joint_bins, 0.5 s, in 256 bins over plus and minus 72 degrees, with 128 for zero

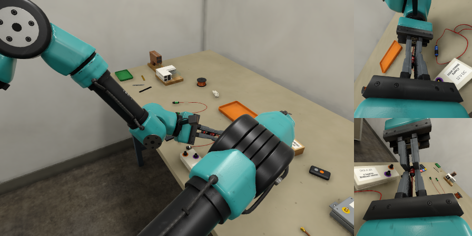R joints 11 68 52 61 101 13, 717 -172 94, -23 97 0, 69 16 71, 12. L joints -26 56 105 -29 -35 126, 692 -155 116, 55 -74 -38, -69 -14 -71, 10. Camera 165 -393 600, 67 45 -59, 54 -84 -4

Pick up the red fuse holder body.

128 128 128 128 128 128 0 128 128 128 128 128 128 58
